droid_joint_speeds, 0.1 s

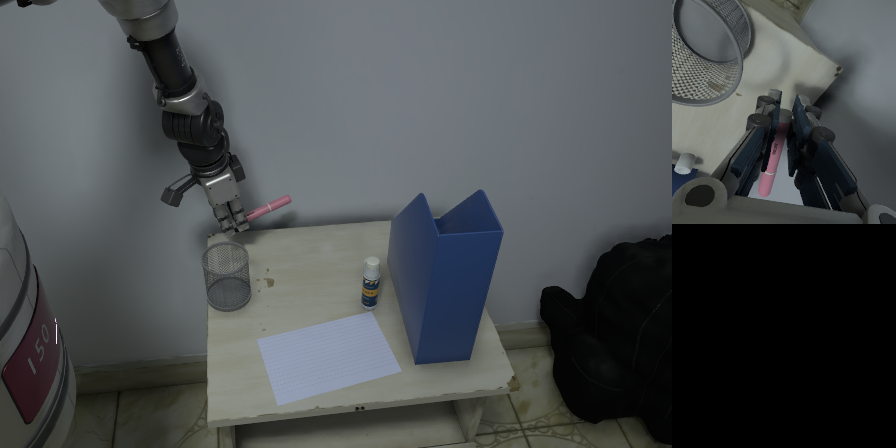R joints -54 81 81 -9 3 45, 355 451 102, 16 21 -97, -32 94 15, 14. Torso joints 54. Camera 389 -463 872, 13 75 -65, 99 -15 3

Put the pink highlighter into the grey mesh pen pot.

[0.08, -0.13, 0.34, -0.27, -0.50, 0.76, 1.00, 0.000]
